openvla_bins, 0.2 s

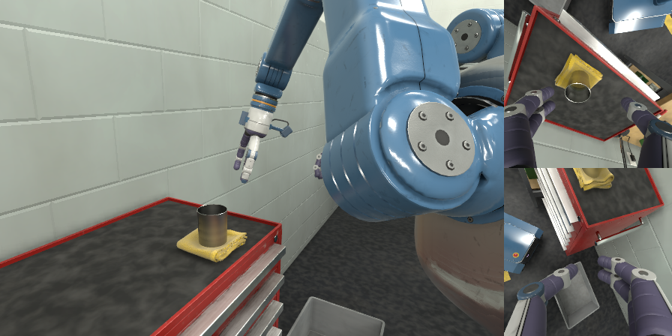R 222 29 920, -54 82 16, -59 -51 63, 28, tips 0 -23 146, 12 22 146, -12 22 147. L -20 5 723, -29 94 17, 10 20 -97, 97, tips 0 58 145, 12 -57 147, -12 -57 147. Camera 389, 1 -97 -24

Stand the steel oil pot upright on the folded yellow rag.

done
